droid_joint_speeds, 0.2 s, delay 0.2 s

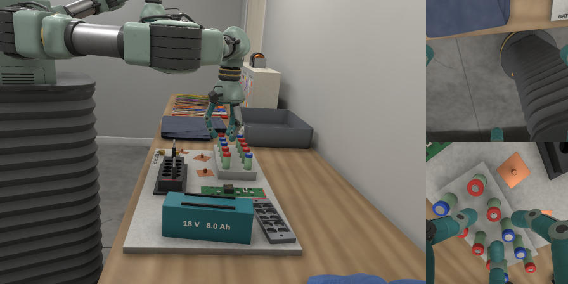R joints 89 52 -88 96 -126 111 93, 513 -318 127, 0 0 -100, -9 100 0, 42, tips 0 -33 147, 23 13 147, -23 13 147. L joints 115 28 -87 102 -108 124 -57, 440 103 330, 0 0 -100, 0 -100 0, 142, tips 0 82 147, 71 -41 147, -71 -41 147. Torso joints 390. Base. Camera 60 -1074 379, 46 83 -30, 88 -47 6

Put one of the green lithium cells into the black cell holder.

[0.00, 0.01, 0.00, 0.01, 0.00, -0.01, 0.00, 0.88, 0.000, 0.031, -0.001, 0.000, -0.003, 0.003, 0.000, -0.003, 0.003, 0.00, 0.00, 0.00, 0.00, 0.00, 0.00, 0.00, 0.00, 0.000, 0.000, 0.000, 0.000, 0.000, 0.000, 0.000, 0.000, 0.000, 0.000, 0.000, 0.000, 0.00]
